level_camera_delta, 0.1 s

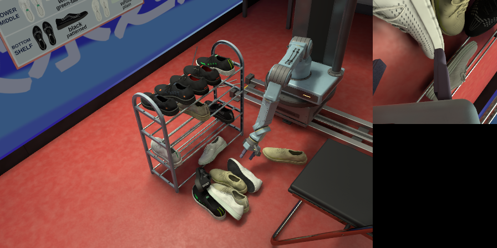R 164 1466 1307, -58 76 -30, -68 -65 -33, 72. Base. Camera 1593, -7 67 74, 99 10 0

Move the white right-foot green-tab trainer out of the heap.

R490500481513494485500 B500500500
